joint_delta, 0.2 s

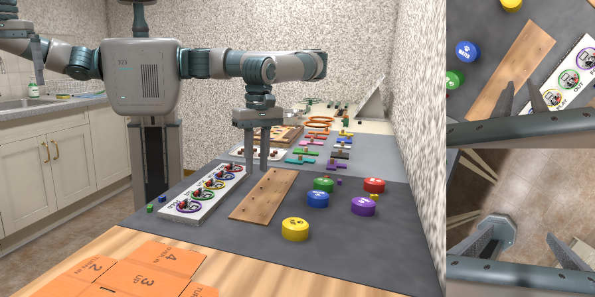R joints 128 56 -99 123 -60 97 -112, 441 -279 315, 0 0 -100, 0 -100 0, 128. L joints 90 65 -91 106 -90 89 -117, 561 412 89, 0 0 -100, 36 -93 0, 32. Torso joints 691. Base. Camera 1416 322 387, -96 0 -27, 0 100 0

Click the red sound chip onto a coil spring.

R500499500499500501500500 L502587497510501499473500 B500500500
